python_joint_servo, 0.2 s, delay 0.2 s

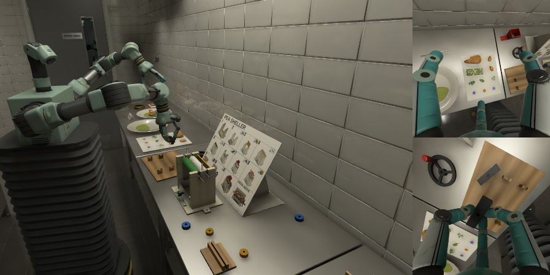R joints 108 17 -108 85 -105 89 26, 571 -55 140, 14 2 -99, -96 -23 -15, 17, tips 0 -22 147, 11 9 144, -9 9 144. L joints 135 62 -106 107 -110 93 -34, 526 331 346, 56 -11 -82, 49 -75 44, 142, tips 0 82 147, 71 -41 147, -71 -41 147. Torso joints 392. Base. Camera 560 -1273 618, 15 92 -37, 99 -16 -2
right.servo_j([1.884, 0.297, -1.886, 1.484, -1.828, 1.546, 0.449])
right.gripper.move(0.017)
right.move_thumb(0.000, -0.022, 0.147)
right.move_index(0.011, 0.009, 0.144)
right.move_middle(-0.009, 0.009, 0.144)
left.servo_j([2.355, 1.079, -1.853, 1.862, -1.923, 1.615, -0.593])
left.gripper.move(0.142)
left.move_thumb(0.000, 0.082, 0.147)
left.move_index(0.071, -0.041, 0.147)
left.move_middle(-0.071, -0.041, 0.147)
torso.move(0.392)
base.move(0.000, 0.000, 0.000)

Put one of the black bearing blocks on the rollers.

right.servo_j([1.876, 0.298, -1.889, 1.462, -1.822, 1.544, 0.426])
right.gripper.move(0.002)
right.move_thumb(0.000, -0.010, 0.142)
right.move_index(0.005, 0.002, 0.140)
right.move_middle(-0.003, 0.001, 0.140)
left.servo_j([2.344, 1.061, -1.854, 1.847, -1.922, 1.608, -0.589])
base.move(0.012, -0.007, 0.000)
